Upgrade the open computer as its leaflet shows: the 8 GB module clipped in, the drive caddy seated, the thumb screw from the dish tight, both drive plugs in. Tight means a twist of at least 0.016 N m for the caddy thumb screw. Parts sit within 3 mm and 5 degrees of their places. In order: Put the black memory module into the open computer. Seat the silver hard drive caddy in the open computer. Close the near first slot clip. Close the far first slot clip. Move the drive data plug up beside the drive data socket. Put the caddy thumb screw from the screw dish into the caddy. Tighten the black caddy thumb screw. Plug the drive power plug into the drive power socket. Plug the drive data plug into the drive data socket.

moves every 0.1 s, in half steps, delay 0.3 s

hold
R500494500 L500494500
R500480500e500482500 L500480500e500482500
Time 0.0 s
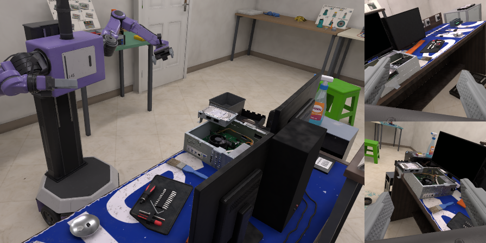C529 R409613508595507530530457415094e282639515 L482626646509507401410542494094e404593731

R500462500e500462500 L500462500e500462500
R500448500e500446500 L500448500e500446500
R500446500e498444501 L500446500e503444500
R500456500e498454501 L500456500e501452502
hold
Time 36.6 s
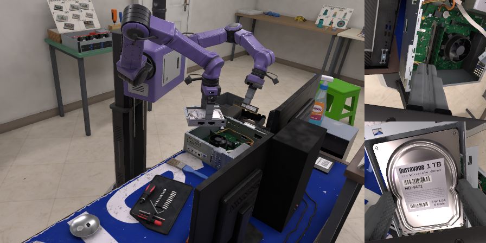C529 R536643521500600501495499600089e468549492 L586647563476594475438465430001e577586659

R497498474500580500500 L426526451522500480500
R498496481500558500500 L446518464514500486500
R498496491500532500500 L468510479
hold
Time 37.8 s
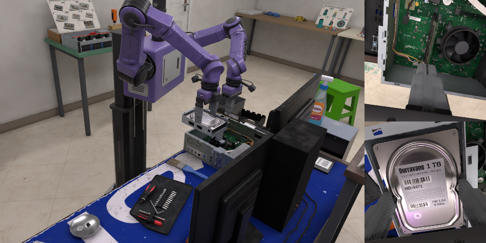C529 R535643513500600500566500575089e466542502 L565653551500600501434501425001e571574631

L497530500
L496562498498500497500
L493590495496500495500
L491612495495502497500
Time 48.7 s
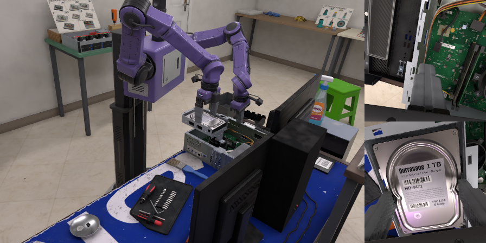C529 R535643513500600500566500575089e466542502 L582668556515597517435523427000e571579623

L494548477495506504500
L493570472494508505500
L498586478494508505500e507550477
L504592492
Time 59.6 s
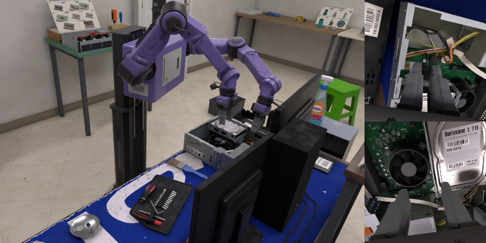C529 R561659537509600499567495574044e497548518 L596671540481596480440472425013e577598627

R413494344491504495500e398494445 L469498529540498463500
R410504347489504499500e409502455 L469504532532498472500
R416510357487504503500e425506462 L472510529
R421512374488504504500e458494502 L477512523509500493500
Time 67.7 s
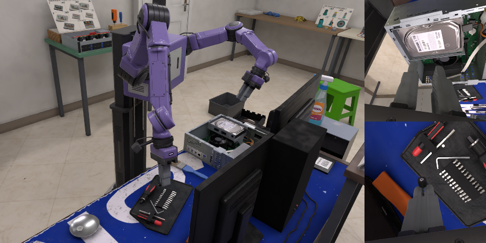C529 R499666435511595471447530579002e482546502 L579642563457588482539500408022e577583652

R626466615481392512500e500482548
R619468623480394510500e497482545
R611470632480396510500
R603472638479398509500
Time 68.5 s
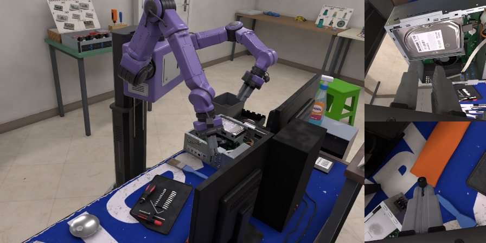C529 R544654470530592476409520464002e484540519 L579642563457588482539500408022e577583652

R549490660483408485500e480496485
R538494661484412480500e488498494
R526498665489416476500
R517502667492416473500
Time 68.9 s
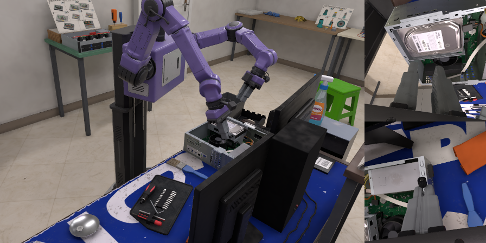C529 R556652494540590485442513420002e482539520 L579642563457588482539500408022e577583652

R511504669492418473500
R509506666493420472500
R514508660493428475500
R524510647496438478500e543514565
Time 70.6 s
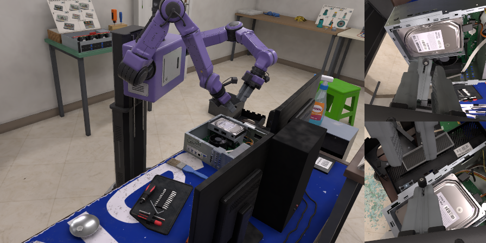C529 R572655560562574526539500408002e494543542 L579642563457588482539500408022e577583652

L481538489498500507500
L481538489
L484532492
L488522494
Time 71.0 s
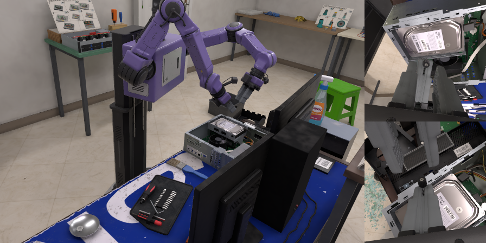C529 R572655560562574526539500408002e494543542 L578645562456588481539500408025e577584652

hold
L496508498
hold
hold
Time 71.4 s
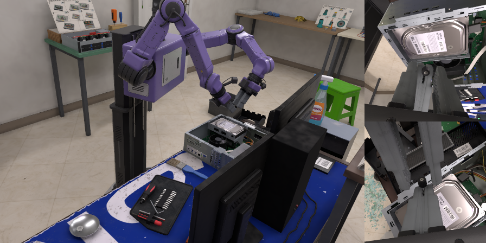C529 R573655560562574526539500408002e494543542 L575650561454587480539500408025e578587651

hold
L500498500500500500495
hold
L500498500500500500495
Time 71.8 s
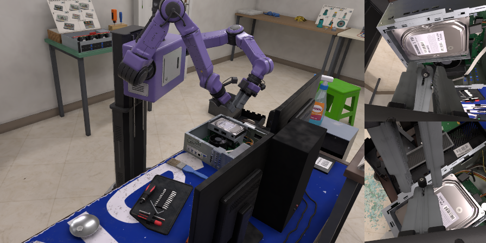C529 R573655560562574526539500408002e494543542 L575651561454587480539500408025e578587651

hold
L500500500500500500495
hold
L498500501500500500497
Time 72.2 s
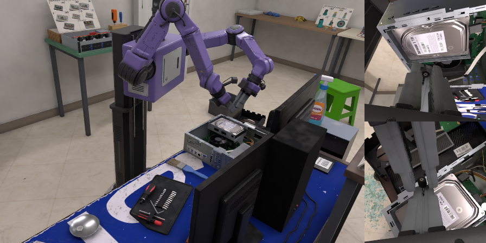C529 R573655560562574526539500408002e494543542 L575650561454587480539500408015e578587651

hold
hold
L500500500500500500497
hold
hold
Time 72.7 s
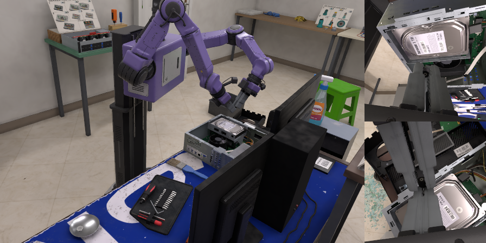C529 R572655560562574526539500408002e494543542 L575650561454587480539500408009e578587651

R500500500500500500510
hold
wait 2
R496500498
R492500496
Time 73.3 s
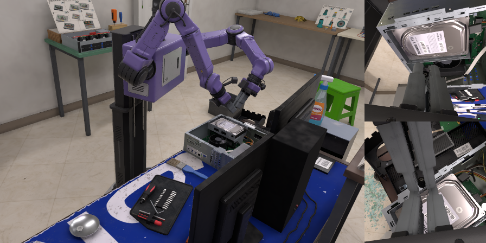C529 R573655560562574526539500408012e494543542 L575650561454587480539500408009e578587651

R485498484498504501518
R478494469500510503500
R479484440499524508500 L500502500502496499500
R485474410498540517500 L501504502506486495500
R497466386497554522500 L504512502513470490500
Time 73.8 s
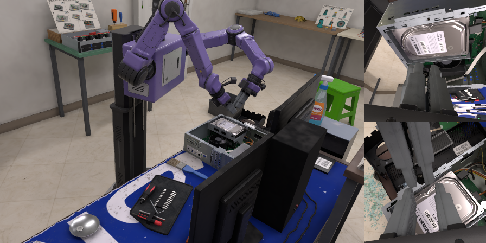C529 R571655559562574526538500408030e494543542 L575650561454587480539500408009e578587651

R501464372498564527500 L508520504522450483500
R504470369498570530500 L512526506530434477500
R505478371502574532500 L515530509535422473500
R507494380505576532500e515510470 L516530510536418472500
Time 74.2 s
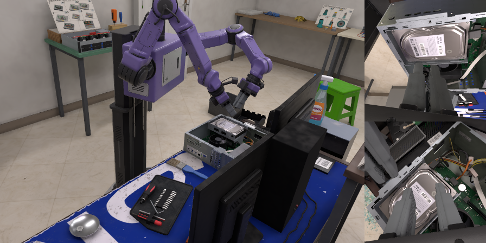C529 R569651545559580512518502402030e488540537 L575652561459589480548502412009e578587652

R508506390508578532500 L517530512538414470500
R509518401510576533500 L516534513536416472500
R509522411512574531500 L516538513533422471500e480458442
R508524425509564528500 L511544511525438477500
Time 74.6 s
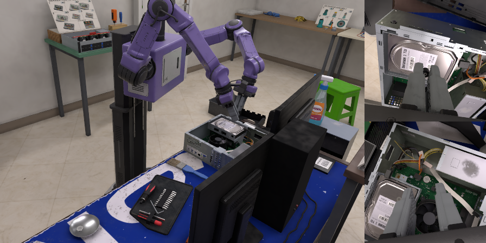C529 R570648527548588494483503402030e485539527 L577656562477596483576507436009e576581651

R507518444506550521500 L508548507517460486500
R503512465503532513500 L504544505
L501536504
R501502494 L500522503
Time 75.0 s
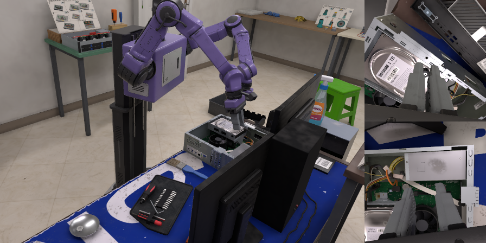C529 R571652510525595484441502419030e493544524 L580663564498600498598501478009e574575643

R499500498500502500500
hold
R500500500
hold
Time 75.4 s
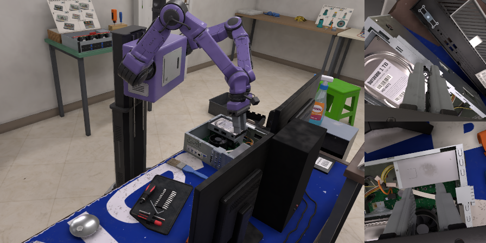C529 R572653507519597482433500425030e497546524 L580668565499600500599501483009e574576640

L500500500
hold
L500502500
L498504501
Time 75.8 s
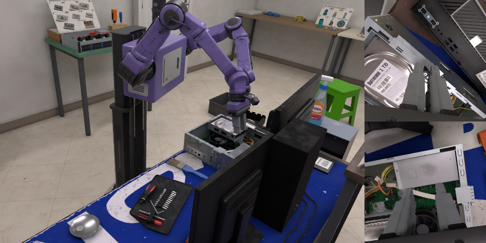C529 R571653507519597483433500426030e497546524 L580669565500600500599500483009e574576640

L498508501
L498510501
L500510500
hold
L500504500
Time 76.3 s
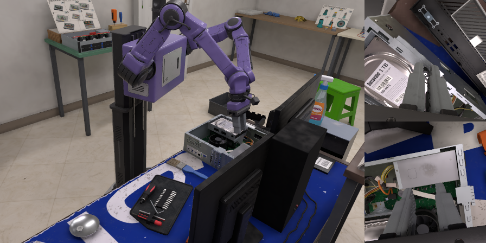C529 R572653507519597483433500426030e497546524 L580669565500600500599500483009e574577640

hold
hold
L500502500500524500500
L499500498500552500500
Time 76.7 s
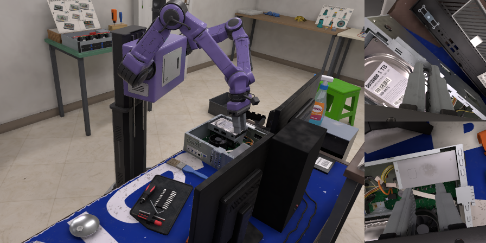C529 R571653507519597483433500426030e497546524 L580670565500600500599500483009e574577639

L499500498500592500500
L499500498500622500500
L499500498500642500500
L499500498500650500500
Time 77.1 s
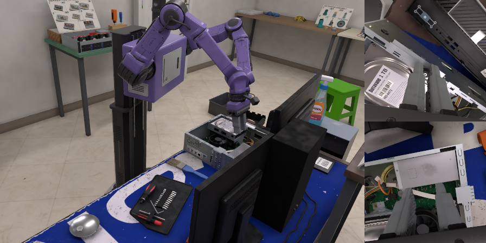C529 R571653507519597483433500426030e497546524 L580670565500600500595500468009e574577639

L499500498500652500500
L500500500500654500500
L500500500500654500500
L500500500500654500500e500498503
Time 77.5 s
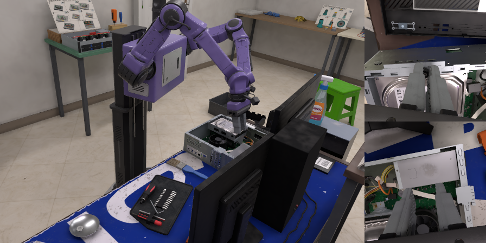C529 R572653507519597483433500426030e497546524 L580670565500600500547500412009e575578639

L500500500498654501500
L500500500498654501500
L500500500500654500500
L500500500500654500500
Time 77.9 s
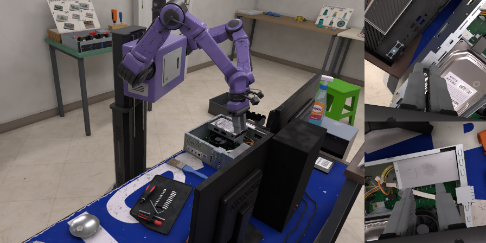C529 R572653507519597483433500426030e497546524 L580670565500600501464501407009e575579640

L500500500500654500500
L500500500500654500500
L500500500500654500500
L500500500500654500500
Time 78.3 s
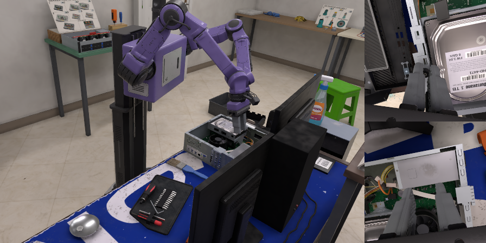C529 R572653507519597483433500426030e497546524 L580670565500600500410500456009e575579640

L500500500500654500500
L500500500501654502500
L500500500501654502500e498496497
L500500500500654500500
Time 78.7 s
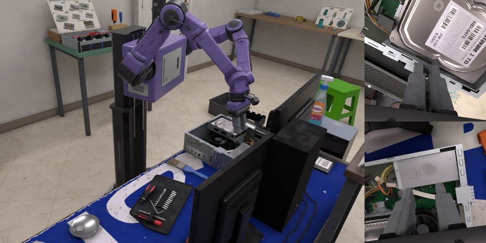C529 R571653507519597483433500426030e497546524 L580670565500600500412500548009e575579640

L500500500500654500500
L500500500500654500500
L500500500502654499500
L500500500502650499500
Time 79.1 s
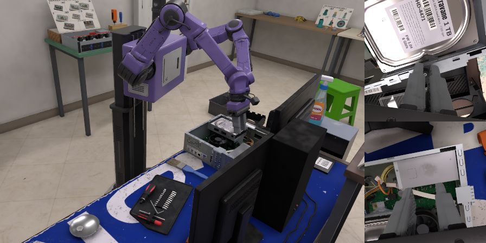C529 R571653507519597483433500426030e497546524 L580670565500600500468500595009e575579640

L500500500502630499500
L500500500500604500500
L500500500500566500500
hold
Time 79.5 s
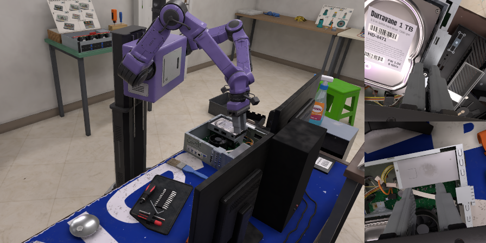C529 R571653507519597483433500426030e497546524 L580670565500600500559500581009e575579640

hold
hold
hold
hold
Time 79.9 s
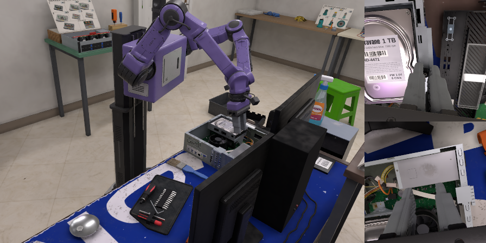C529 R572653507519597483433500426030e497546524 L580670565500600500584500554009e576580641

L500500500500500500508
hold
hold
hold
L500498500500488500500
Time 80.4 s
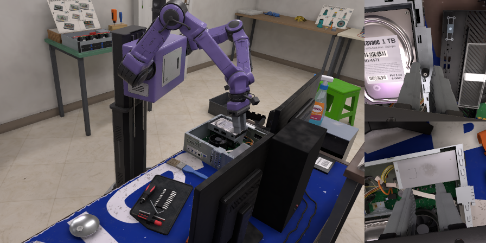C529 R572653507519597483433500426030e497546524 L580670565500600500585500553017e576580641

L500498500500466500500
L500498500500434500500
L500500500500400500500
L500500500500374500500e498494497
L500500500500360500500
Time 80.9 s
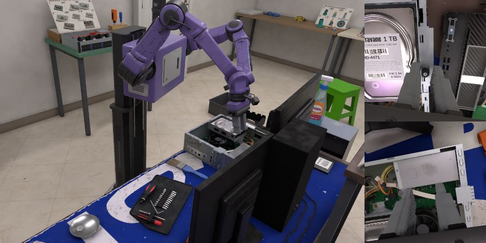C529 R572653507519597483433500426030e497546524 L580670565500600500579500561017e576580641

L500500500500356500500
L500500500500354500500
L500500500500354500500
L500500500500354500500
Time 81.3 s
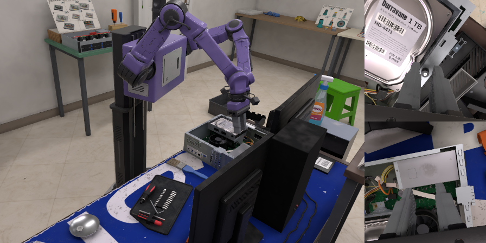C529 R572653507519597483433500426030e497546524 L580670565500600500523500597017e575579640

L500500500499354498500
L500500500499354498500
L500500500499354498500
L500498500500354500500e498494497
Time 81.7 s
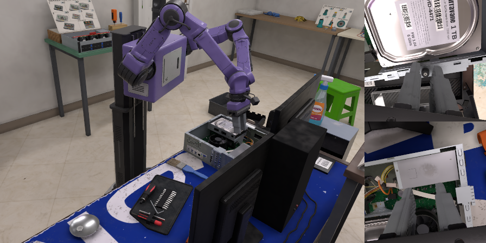C529 R572653507519597483433500426030e497546524 L580670565500600500446500584017e575579640

L500500500498354501500
L500500500500354500500
L500500500500354500500
L500500500500354500500
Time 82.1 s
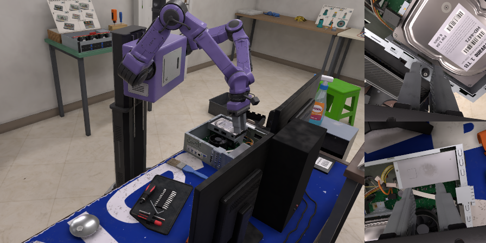C529 R572653507519597483433500426030e497546524 L580670565500600500402500519017e575579640

L500500500499354498500
L498500501499354498500
L498500501500354500500e498494497
L500498500500354500500
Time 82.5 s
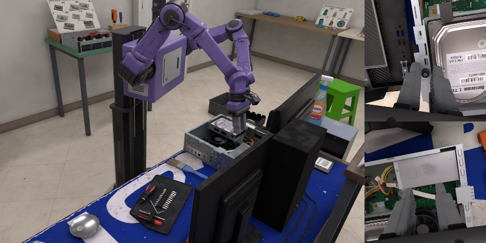C529 R572653507519597483433500426030e497546524 L580670565500600500419500442017e575579640

L500500500500354500500
L500500500500354500500
L500500500500354500500
L500500500500354500500
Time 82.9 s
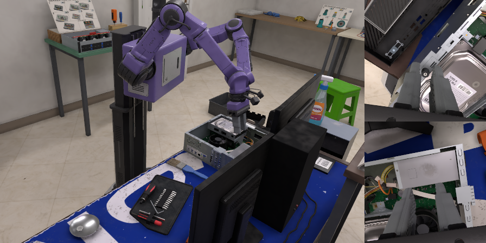C529 R572653507519597483433500426030e497546524 L580670565500600500486500401017e575578640

L500500500500354500500
L499500498500354500500e498494497
L499500498500366500500
L500500500500386500500
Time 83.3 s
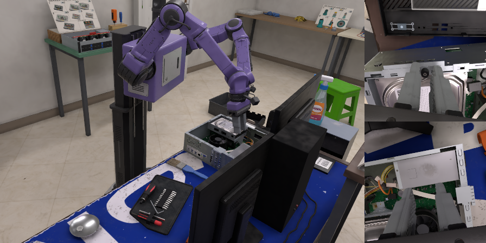C529 R572653507519597483433500426030e497546524 L580670565500600500562500422017e575578640

L498500501500420500500
L498500501500454500500
L498498501500480500497
L500498500
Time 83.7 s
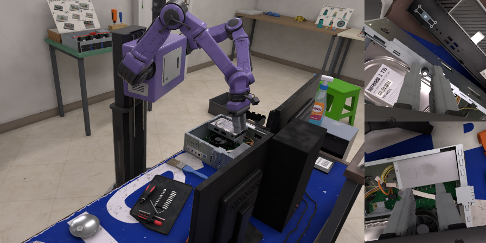C529 R572653507519597483433500426030e497546524 L580670565500600500598500482017e574577639

L500500500500500500497
hold
L500500500500500500497
hold
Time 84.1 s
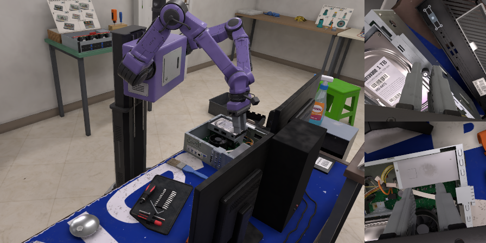C529 R572653507519597483433500426030e497546524 L580670565500600500600500496011e574577639

hold
hold
hold
hold
L500500500500524500500
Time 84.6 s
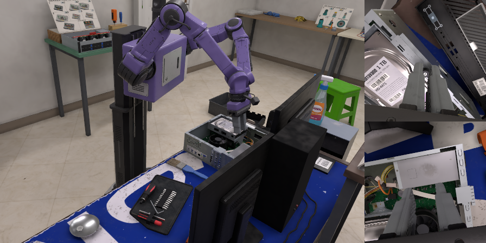C529 R572653507519597483433500426030e497546524 L580670565500600500600500496009e574577639

L500500500500550500500
L500500500500586500500
L500500500500614500500
L500500500500634500500
L500500500500642500500
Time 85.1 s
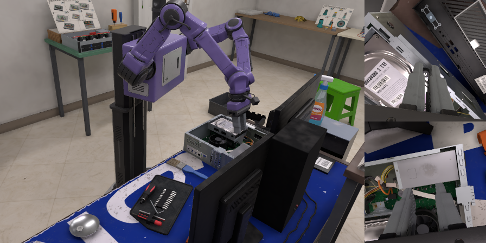C529 R572653507519597483433500426030e497546524 L580670565500600500600500490009e574577639

L500500500500646500500
L500500500500646500500
L500500500500646500500
L500500500500646500500e498498501
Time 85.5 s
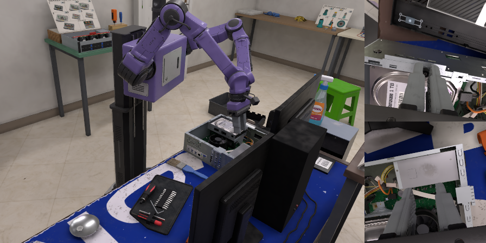C529 R572653507519597483433500426030e497546524 L580670565500600500569500427009e575578639

L500500500500646500500
L500500500500646500500
L500500500500646500500
L500500500500646500500
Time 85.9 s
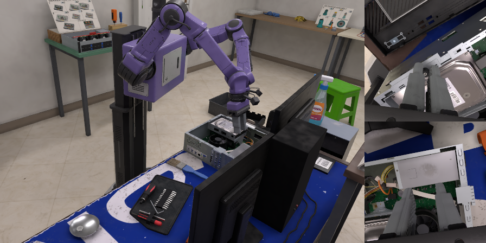C529 R572653507519597483433500426030e497546524 L580670565500600500505500400009e575579640

L500500500500646500500
L500500500500646500500
L500500500500646500500
L500500500500646500500
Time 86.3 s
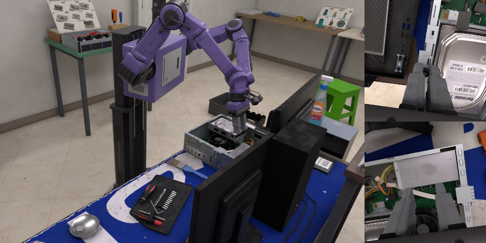C529 R572653507519597483433500426030e497546524 L580670565500600500424500435009e575579640

L500500500500646500500
L500500500501646502500
L500500500501646502500
L500500500501646502500e499496498
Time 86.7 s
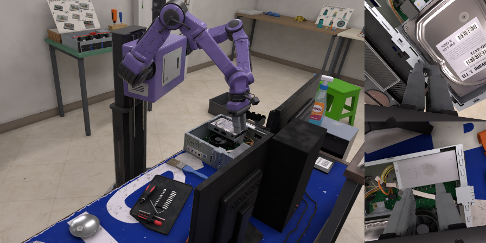C529 R572653507519597483433500426030e497546524 L580670565501600500401501510009e575579640

L500500500500646500500
L500500500500646500500
L500500500500646500500
L500500500500646500500
